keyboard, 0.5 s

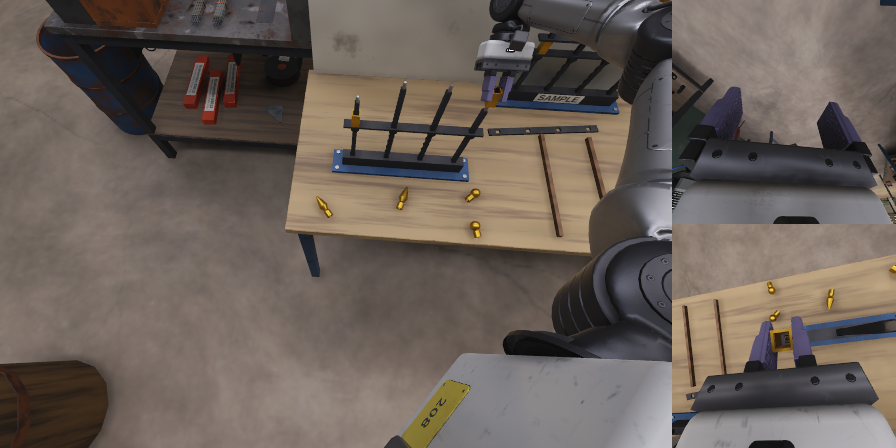R 350 542 516, -5 70 -71, -100 1 8, 21. L -428 578 -280, 0 100 0, 71 0 71, 94. Base. Head -45 69. Camera 850, 0 93 37, 100 0 0

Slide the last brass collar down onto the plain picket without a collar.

R> f33 x20
